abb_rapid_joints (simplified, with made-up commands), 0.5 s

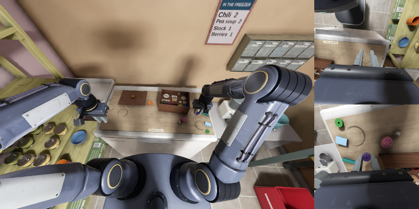R joints -6 34 -18 102 -15 42 6, 463 -274 99, 1 0 -100, 7 100 0, 24. L joints -1 -10 -4 121 -22 70 5, 293 289 262, 0 0 -100, 1 100 0, 20. Torso joints 581. Base. Head 2 53. Camera 46 3 737, 60 2 -80, 4 -100 0
T_ROB_R: MoveAbsJ [-5.5,34.2,-17.7,102.1,-14.7,42.4,5.8], v10, fine, tool0;
T_ROB_R: g_MoveTo 23.9;
T_ROB_L: MoveAbsJ [-0.8,-10.2,-3.6,121.1,-21.9,69.6,4.8], v10, fine, tool0;
T_ROB_L: g_MoveTo 20.1;
Set_torso [581.5];
Set_base [0.0,0.0,0.0];
Set_head [2.1,53.1];

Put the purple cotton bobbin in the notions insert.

T_ROB_R: MoveAbsJ [-14.8,36.1,-14.3,94.4,-14.8,52.6,9.9], v200, fine, tool0;
T_ROB_R: g_MoveTo 20.3;
T_ROB_L: MoveAbsJ [-0.8,-10.1,-3.6,121.0,-21.9,69.6,4.8], v10, fine, tool0;
